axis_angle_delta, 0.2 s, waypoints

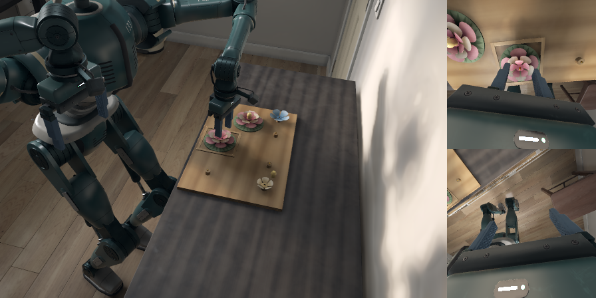R 293 -296 332, 0 0 -100, 0 -100 0, 110. L 389 141 73, 1 0 -100, -4 -100 0, 47. Base. Camera 814 -706 832, -33 67 -67, 87 49 5

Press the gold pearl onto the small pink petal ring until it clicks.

right position: 0.0 0.0 0.0
left position: 3.9 -0.9 0.7; rotation: 0.82 0.55 0.13 0.1; gripper: 2.8
